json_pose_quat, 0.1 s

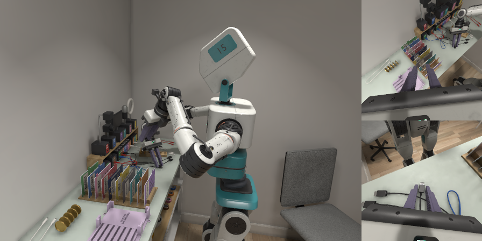R 436 -223 17, -45 35 -82, 61 79 0, 25. L 408 212 370, 47 -33 -82, -57 -82 0, 30. Base. Camera 128 1218 767, 12 -95 -29, -99 -14 5
{"right": {"position": [0.436, -0.223, 0.017], "rotation": [0.284, -0.308, -0.903, -0.097], "gripper": 0.025}, "left": {"position": [0.408, 0.212, 0.370], "rotation": [0.089, 0.910, -0.286, 0.287], "gripper": 0.030}, "base": [0.000, 0.000, 0.000]}

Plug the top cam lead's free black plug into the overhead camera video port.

{"right": {"gripper": 0.000}}
